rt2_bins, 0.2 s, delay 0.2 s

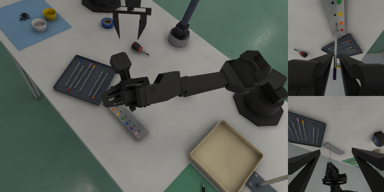R 307 -72 170, 41 40 -82, -70 71 -1, 66. L 493 43 128, -21 -60 -77, 94 -35 1, 13. Camera 785 295 713, -48 -25 -84, -63 77 14

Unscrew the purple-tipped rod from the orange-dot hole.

0 128 128 128 128 128 128 0 128 128 128 128 128 127 216
